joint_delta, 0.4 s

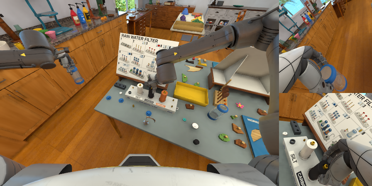R joints 101 51 -102 117 -125 59 -87, 556 -83 129, 0 -1 -100, 98 18 0, 39, tips 14 22 134, 26 76 135, 7 77 136, -11 47 60. L joints 82 90 -90 119 58 -59 79, 638 440 224, 0 0 -100, -94 -34 1, 51, tips 13 -16 134, 26 -84 136, 7 -82 135, -11 -47 60. Torso joints 719. Base. Head 0 50. Camera 133 2 593, 64 0 -77, 0 -100 0

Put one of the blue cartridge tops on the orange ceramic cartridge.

R569570515576576466403509t499496500i500506501m500506500r500498508 L501500500500501499499485t498483497i499509499m500507499r500501500 B500500500
